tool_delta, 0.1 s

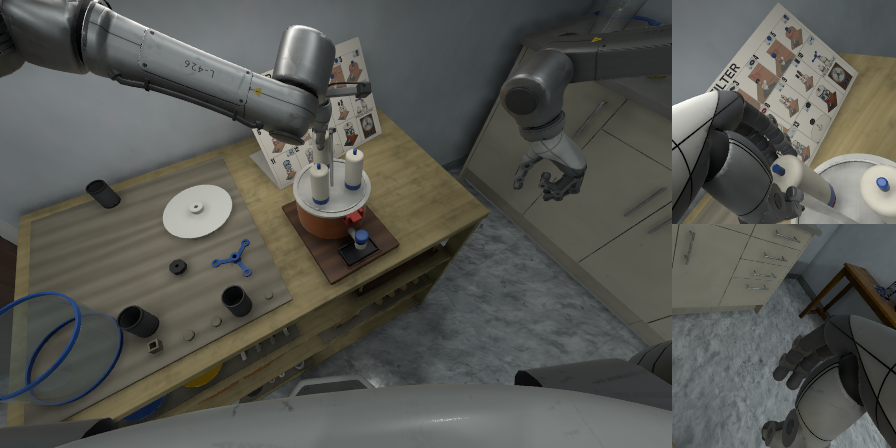R 418 460 406, 0 100 0, 91 0 -42, 42, tips 14 22 134, 26 79 135, 7 80 135, -11 44 71. L -34 410 510, 1 100 -1, 9 -1 -100, 31, tips 15 -26 134, 26 -73 136, 6 -73 135, -11 -46 60. Base. Head -6 55. Camera 665, 0 83 56, 100 0 0

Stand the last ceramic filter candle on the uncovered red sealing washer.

R500500500500500500501t500500500m500500500r500500500 L499499503500500499485t501472491i498515495m500511496r500500500 B500500500 E500500
